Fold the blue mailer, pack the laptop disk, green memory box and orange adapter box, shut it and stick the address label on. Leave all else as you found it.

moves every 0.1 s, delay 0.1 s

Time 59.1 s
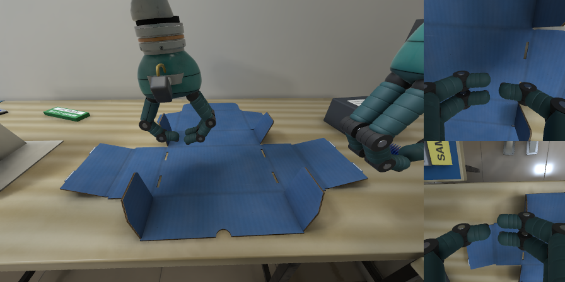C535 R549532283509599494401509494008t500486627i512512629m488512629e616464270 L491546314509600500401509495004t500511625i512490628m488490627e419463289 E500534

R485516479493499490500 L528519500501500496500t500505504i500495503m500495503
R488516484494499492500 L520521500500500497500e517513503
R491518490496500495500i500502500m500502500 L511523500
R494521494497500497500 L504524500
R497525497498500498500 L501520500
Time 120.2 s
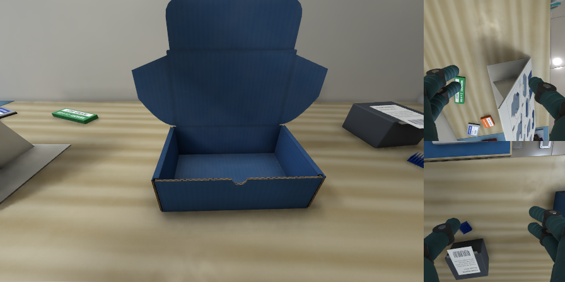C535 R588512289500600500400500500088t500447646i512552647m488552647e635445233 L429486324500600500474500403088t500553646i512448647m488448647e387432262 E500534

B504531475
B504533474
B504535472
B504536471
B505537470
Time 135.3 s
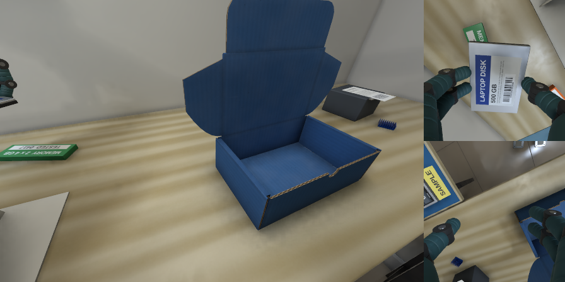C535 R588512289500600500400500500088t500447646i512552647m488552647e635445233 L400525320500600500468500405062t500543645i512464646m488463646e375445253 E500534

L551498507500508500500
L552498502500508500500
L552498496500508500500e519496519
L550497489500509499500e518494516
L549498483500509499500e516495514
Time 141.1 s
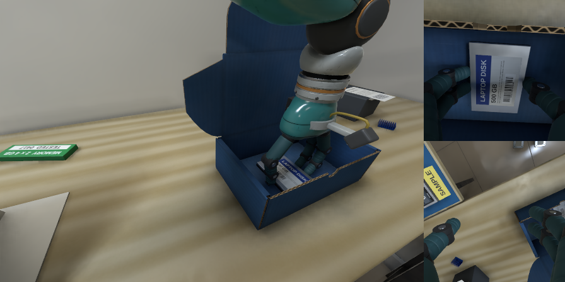C535 R588512289500600500400500500088t500447646i512552647m488552647e635445233 L537557310501600500409501459066t500545645i512462647m488462646e471472286 E500534

Lt500503500i500495500m500495500
Lt500507500i500489500m500489500
Lt500504500i500488500m500488500
Lt500501500i500489499m500489499
Li500496500m500496500
Li500501500m500501500
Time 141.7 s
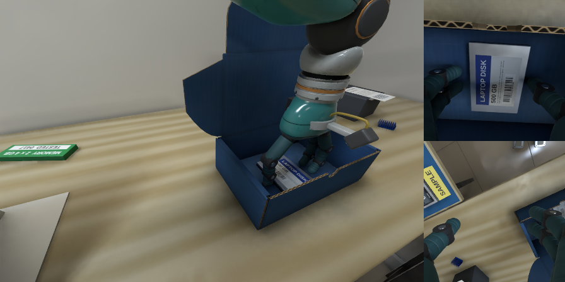C535 R588512289500600500400500500088t500447646i512552647m488552647e635445233 L537557309501600500409501459085t500551645i512449646m488449646e471472286 E500534

Lt500499500i500503500m500503500
Li500503500m500503500
hold
L500498500
L500488500500500501500
L500476500
L500464500
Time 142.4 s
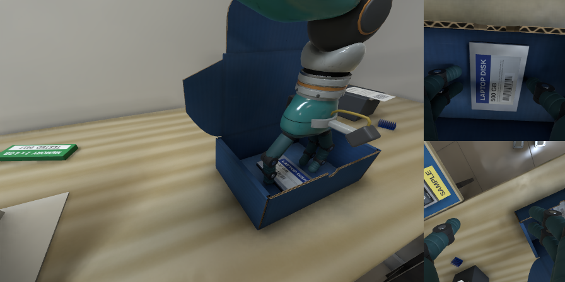C535 R588512289500600500400500500088t500447646i512552647m488552647e635445233 L537555309500600500409500459082t500550645i512451646m488451646e471471286 E500534

L500455500
L500452498e495469501
L500453496e495469500
L496457492499499500500e491472501
L488463488499497500500
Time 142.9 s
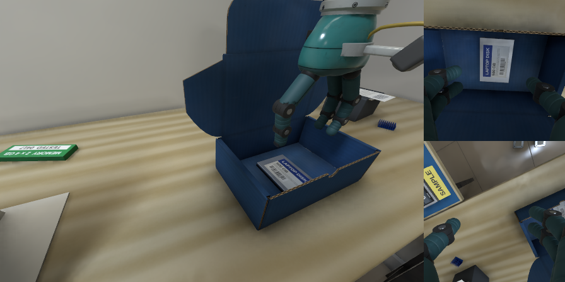C535 R588512289500600500400500500088t500447646i512552647m488552647e635445233 L537529308500600501409500459081t500550645i512451646m488451646e466453287 E500534

L475475484500494500500
L463487480500492500500
L456495478499491500500
L454498477499491501500e456485500
L454500477499491501500e457486497
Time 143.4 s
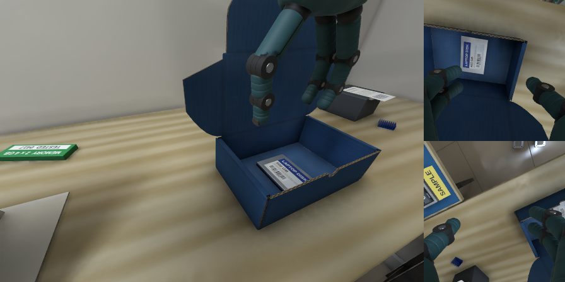C535 R588512289500600500400500500088t500447646i512552647m488552647e635445233 L520519298501600501415501448081t500550645i512451646m488451646e444443289 E500534

L454500477499491501500e457489495
L452501479499490500500e455492494
L451500484499489500500e454491490
L451501494499488501500
L451501505499488501500
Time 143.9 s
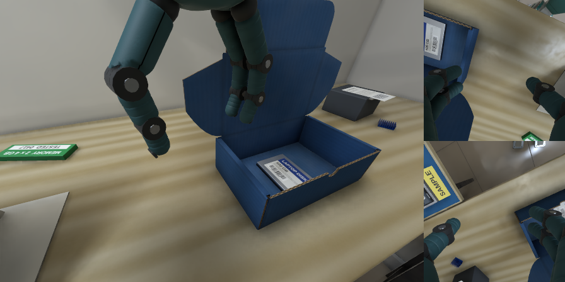C535 R588512289500600499400500500088t500447646i512552647m488552647e635445233 L496519287501600500425501434081t500550645i512451646m488451646e424438286 E500534

L453505515499487501500
L457505525500487500500
L460505532500487500500
L461505535500487501500
L462505534500488501500e481503489
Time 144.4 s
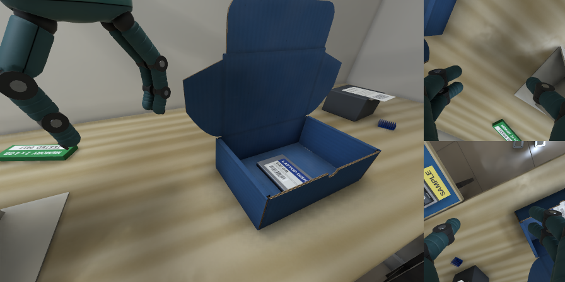C535 R588512289500600500400500500088t500447646i512552647m488552647e635445233 L471521297501600500443501417081t500550645i512451646m488451646e402440277 E500534

L462505534500488500500e484503490
L461506533500487500500
L459507531500487500500
L457508527501488500500
L455510524501488501500
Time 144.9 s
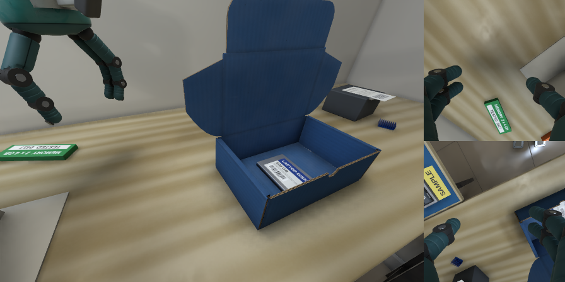C535 R588512289500600500400500500088t500447646i512552647m488552647e635445233 L449524315501600499465499406081t500550645i512451646m488451646e392443271 E500534

L453512519500488501500e487506490
L452513515500488500500e486505488
L451513510501489500500e485506487
L452514506501490500500e485507487
L454514504500490500500e487507488
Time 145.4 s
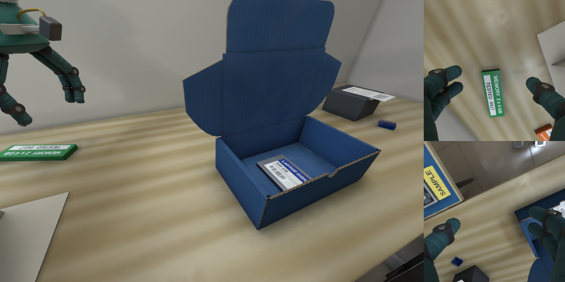C535 R588512289500600500400500500088t500447646i512552647m488552647e635445233 L422531325500600500487500401081t500550645i512451646m488451646e384447265 E500534

L457514503500491501500
L466510503501493501500
L476507501500495500500
L488503501500497500500
hold
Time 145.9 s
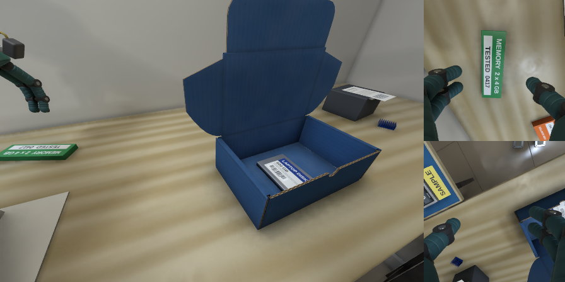C535 R588512289500600500400500500088t500447646i512552647m488552647e635445233 L401537326500600500502500400081t500550645i512451646m488451646e379451260 E500534

L501500500
hold
hold
L500502500t500501500i500501500m500502500
L499511501t500496500i500506500m500506500
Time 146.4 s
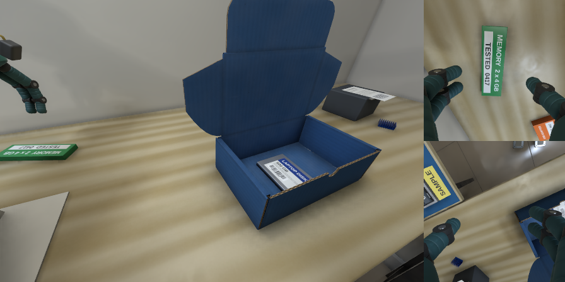C535 R588512289500600500400500500088t500447646i512552647m488552647e635445233 L400537326500600500503500400081t500550645i512451646m488451646e378451260 E500534

L497522502
L496531502t500496500i500505500m500505500
L496534502t500497500i500503500
L498529501e505512507
L499521501t500497500
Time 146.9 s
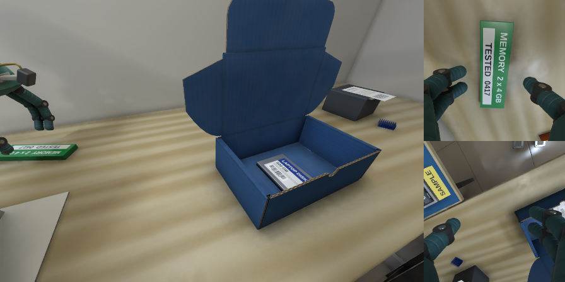C535 R588512289500600500400500500088t500447646i512552647m488552647e635445233 L399550327500600500503500400071t500546645i512457646m488457646e380458263 E500534

L500515501i500503500m500503500
L500511499t500494500i500506500m500506500
L500505500t500499500i500500501m500500501
L500502500500499500500i500498500
Lm500497500
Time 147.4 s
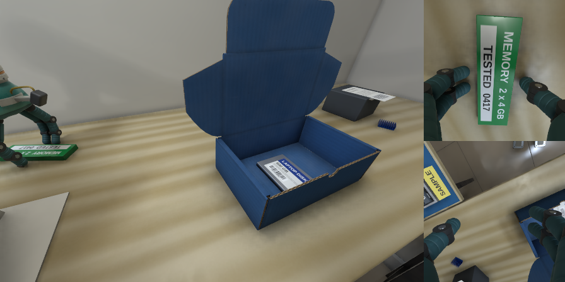C535 R588512289500600500400500500088t500447646i512552647m488552647e635445233 L399558327500600500503500400063t500541645i512461647m488461646e381461265 E500534

L500500500500500500500
Lt500496500i500504500m500504500
L500500500t500488500i500512500m500512500
Lt500488500i500512500
Lt500488500i500512500m500512500
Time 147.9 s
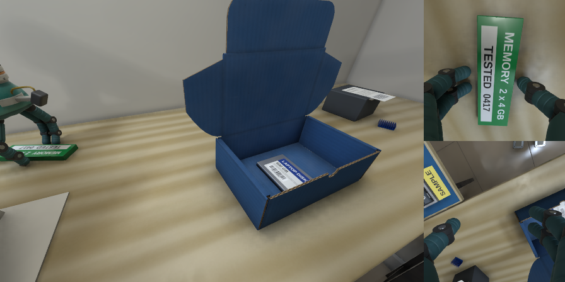C535 R588512289500600500400500500088t500447646i512552647m488552647e635445233 L399558327500600500503500400053t500535645i512465647m488466647e381461265 E500534

Lt500497500i500502500m500502500
Lt500486496i500510497m500511497
Lt500473490i500520494m500521494
Lt500465484i500527490m500528490
hold
Lt500466485i500528491m500529490
hold
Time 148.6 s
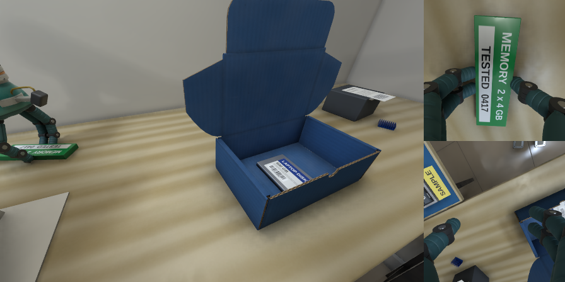C535 R588512289500600500400500500088t500447646i512552647m488552647e635445233 L399558327500600500503500400039t500528644i512471646m488471646e381461265 E500534

hold
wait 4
L500491500
L500480500
L500468500
L501460500
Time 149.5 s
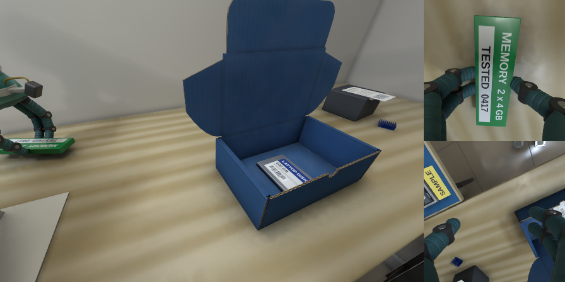C535 R588512289500600500400500500088t500447646i512552647m488552647e635445233 L399550327500600500503500400039t500528644i512471646m488471646e380457263 E500534

L504453499e497476491
L511452498500499500500
L526459495499498500500
L539470492499496500500
L548481492500496500500
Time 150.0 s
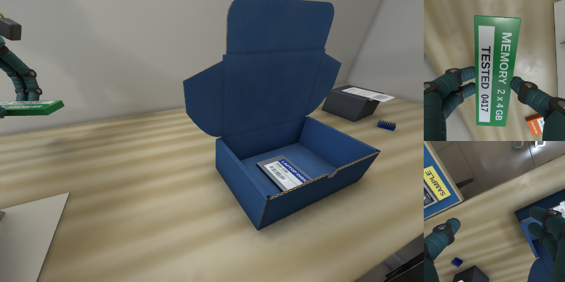C535 R588512289500600500400500500088t500447646i512552647m488552647e635445233 L410527325500600500507500400039t500528644i512471646m488471646e380447260 E500534

L552489491500495500500e514492514
L553494490499495500500e517491516
L552495489499495500500e518493517
L551495487500495500500e518493515
L551495483500496500500
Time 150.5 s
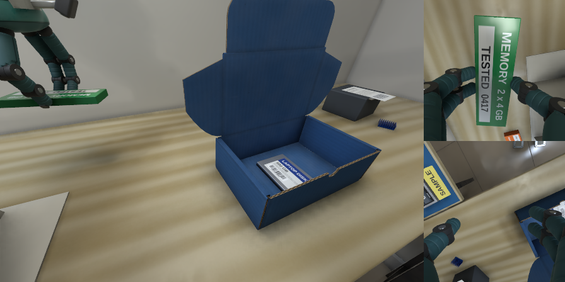C535 R588512289500600500400500500088t500447646i512552647m488552647e635445233 L436523320499600500515500401039t500528644i512471646m488471646e386443266 E500534

L548495479500496499500
L546498474499495499500
L544497470499495500500
L541497466500496500500e521490511
L538498463500496500500e521489509
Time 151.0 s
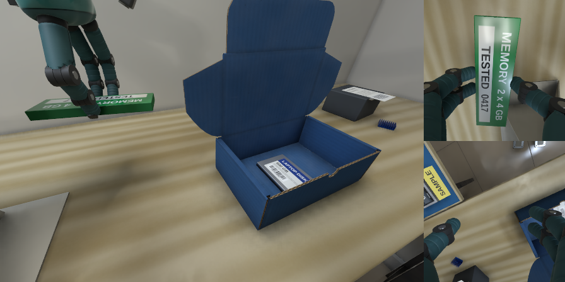C535 R588512289500600500400500500088t500447646i512552647m488552647e635445233 L462521307499600500524500403039t500528644i512471646m488471646e397440274 E500534

L536498461499496499500e522491509
L536498460499496499500e525492510
L536500462499496500500
L542500470500496500500
L547502481500496500500
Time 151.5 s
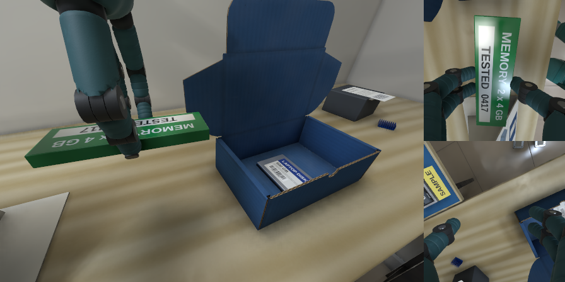C535 R588512289500600500400500500088t500447646i512552647m488552647e635445233 L486520284500600500532500405039t500528644i512471646m488471646e416434282 E500534

L549504498500496500500
L550505513500497500500
L549506523500498499500e545511509
L546507528500498499500e543513506
L545507531500498499500e542515504
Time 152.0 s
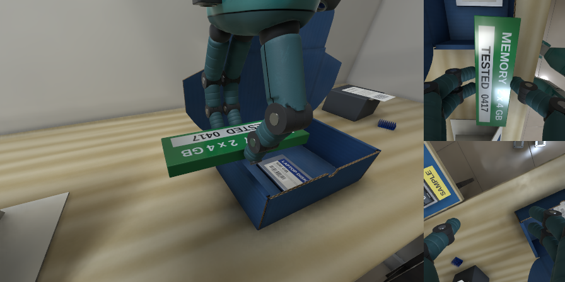C535 R588512289500600500400500500088t500447646i512552647m488552647e635445233 L510523290499600500536500407039t500528644i512471646m488471646e437438287 E500534

L545507531500498499500
L543507529501498500500
L541506527501498500500
L532504522
L522503516501499499500
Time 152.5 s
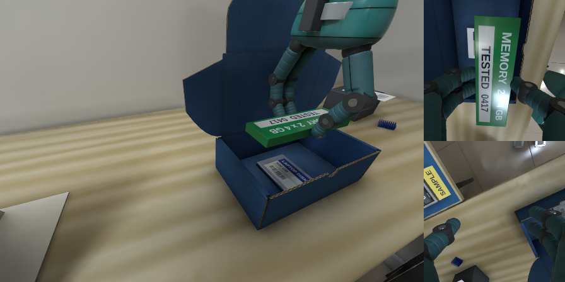C535 R588512289500600500400500500088t500447646i512552647m488552647e635445233 L533527305499600499540500408039t500528644i512471646m488471646e462448288 E500534

L511502509
hold
hold
hold
hold
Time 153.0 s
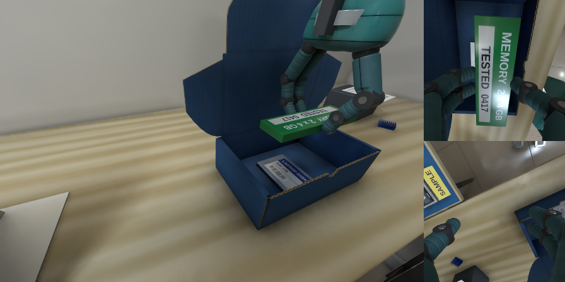C535 R588512289500600500400500500088t500447646i512552647m488552647e635445233 L537527308500600500541500409039t500528644i512471646m488471646e468452286 E500534

hold
L500499501
hold
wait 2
L498510504
L496521507
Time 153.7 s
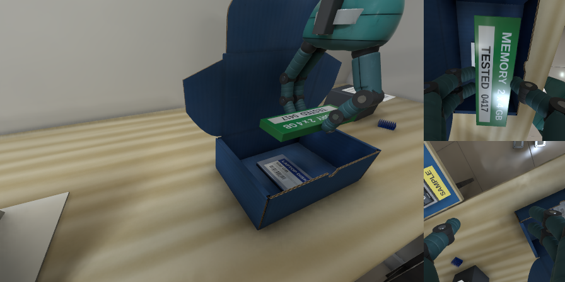C535 R588512289500600500400500500088t500447646i512552647m488552647e635445233 L537528309500600500541500409039t500528644i512471646m488471646e468451286 E500534

L496529506e502516501
L498533504e504517500
L499535502
L500536500
L500529501
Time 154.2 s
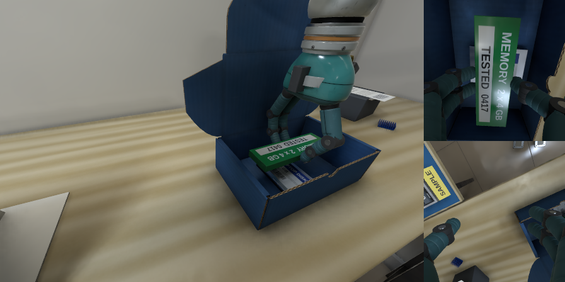C535 R588512289500600500400500500088t500447646i512552647m488552647e635445233 L536545311500600500541500409039t500528644i512471646m488471646e469461287 E500534

L500521500
L500515500
L500511500
L500506500
hold
